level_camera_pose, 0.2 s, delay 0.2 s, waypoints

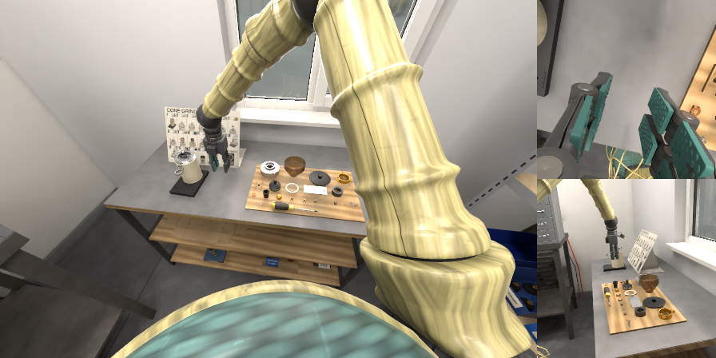R -210 515 607, -1 100 1, 99 1 -15, 40. Camera 666, 0 70 71, 100 0 0
R448629402499600501599501485040

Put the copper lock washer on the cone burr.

R467639394500600501598501482045
